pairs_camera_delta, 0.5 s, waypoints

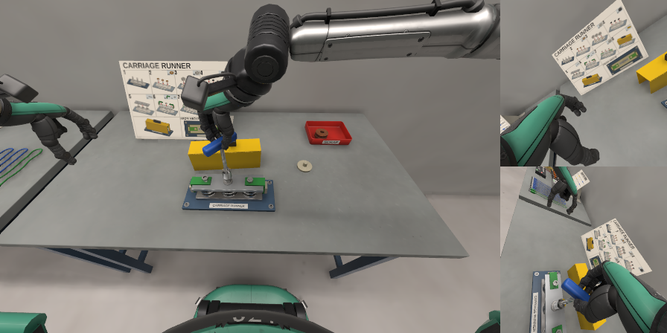R -69 -58 381, 0 65 76, -77 -48 41, 14, tips 17 31 124, 22 60 125, 4 59 125, -13 57 122, -27 56 109. L -408 -49 400, 1 65 76, 14 75 -65, 72, tips 15 -3 124, 24 -90 125, 6 -90 125, -10 -40 66, -22 -39 59. Base. Camera 1288, 0 -65 -76

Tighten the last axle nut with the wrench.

R: position x=-62 y=-4 z=-1 rotation rx=-0.6 ry=-2.3 rz=-1.2 grip=-14 thumb thumb_x=-1 thumb_y=+27 thumb_z=-11 index index_x=-1 index_y=-15 index_z=-6 middle middle_x=+1 middle_y=-6 middle_z=-3 ring ring_x=+0 ring_y=-5 ring_z=-2 little little_x=+0 little_y=+0 little_z=+1 | L: position x=+0 y=+0 z=-1 grip=-1 thumb thumb_x=+0 thumb_y=+0 thumb_z=+0 index index_x=+0 index_y=+0 index_z=+0 middle middle_x=+0 middle_y=+0 middle_z=+0 ring ring_x=+0 ring_y=+0 ring_z=+0 little little_x=+0 little_y=+0 little_z=-1 | base forward=+0 left=+0 turn_left=-0.1
